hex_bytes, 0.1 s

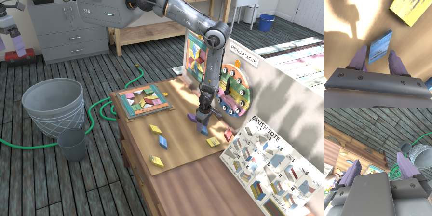R -547 399 823, 0 100 0, -91 0 41, 94. L 242 988 1045, 0 100 0, -69 0 -73, 56. Base. Camera 1034, 0 63 78, 100 -1 0

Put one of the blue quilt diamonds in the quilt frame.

8008008008008008000007FF80280880080080066F800800800
